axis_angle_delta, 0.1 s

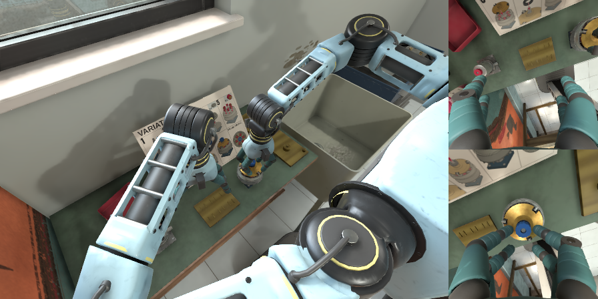R 363 70 106, 0 0 -100, -30 -95 0, 29, tips 18 -23 131, 19 23 131, -19 23 131, -19 -22 131. L 344 277 196, 0 0 -100, -30 -95 0, 112, tips 19 67 131, 19 -66 131, -19 -66 131, -19 66 131. Base. Camera 99 391 684, 50 -38 -78, -59 -80 1

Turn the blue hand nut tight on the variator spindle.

right position: -0.1 -0.8 -0.1; rotation: 0.00 0.00 1.00 25.9; thumb: 0.0 0.0 0.0; index: 0.0 -0.1 -0.1; middle: 0.0 0.0 0.0; ring: 0.0 0.0 0.0
left position: 0.0 0.0 0.0; thumb: 0.0 0.0 0.0; index: 0.0 0.0 0.0; middle: 0.0 0.0 0.0; ring: 0.0 0.0 0.0
